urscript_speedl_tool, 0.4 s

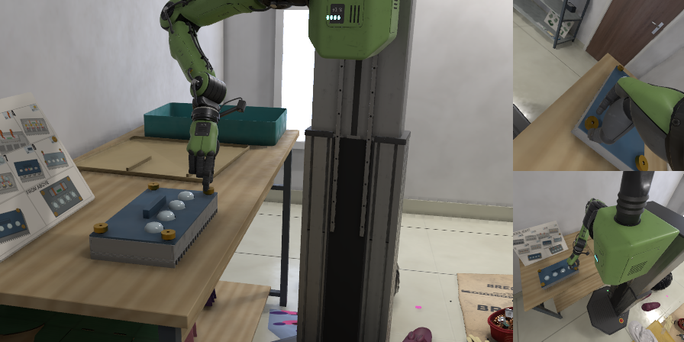R -107 379 1188, -1 100 4, -8 4 -100, 18, tips 15 24 125, 15 70 126, 6 44 73, -10 40 66. Base. Camera 461, 0 28 96, 100 -2 0

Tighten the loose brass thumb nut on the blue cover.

speedl(in_tool([0.000, 0.000, -0.005, 0.02, -0.01, 0.03]), a=5)
rq_move(208)
set_thumb([0.000, 0.000, 0.000])
set_index([0.000, 0.000, 0.000])
set_middle([0.000, -0.003, 0.001])
set_ring([0.000, 0.000, 0.000])
set_base([0.000, 0.000, 0.000])
